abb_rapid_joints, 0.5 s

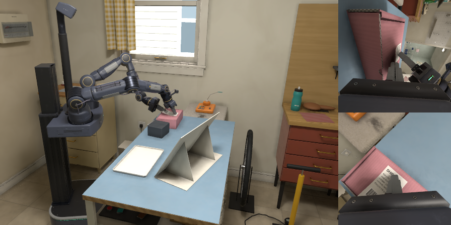R joints -8 79 34 50 -68 47 26, 705 67 86, 43 20 -88, 41 -91 0, 0. L joints 9 57 1 101 -45 -41 91, 628 105 90, 77 -52 -37, 34 -15 93, 0. Torso joints 563. Base. Camera 432 -1807 776, 11 93 -34, 99 -12 1
T_ROB_R: MoveAbsJ [-7.6,78.6,33.7,49.7,-67.8,46.8,25.5], vmax, fine, tool0;
T_ROB_R: g_MoveTo 0.0;
T_ROB_L: MoveAbsJ [9.3,57.2,1.2,101.4,-44.7,-41.3,90.7], vmax, fine, tool0;
T_ROB_L: g_MoveTo 0.0;
Set_torso [563.1];
Set_base [0.0,0.0,0.0];

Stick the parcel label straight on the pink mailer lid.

T_ROB_R: MoveAbsJ [-7.6,79.2,33.7,49.2,-67.6,46.9,25.2], vmax, fine, tool0;
T_ROB_L: MoveAbsJ [9.3,57.1,1.2,101.4,-44.9,-41.1,90.8], vmax, fine, tool0;
T_ROB_L: g_MoveTo 13.0;
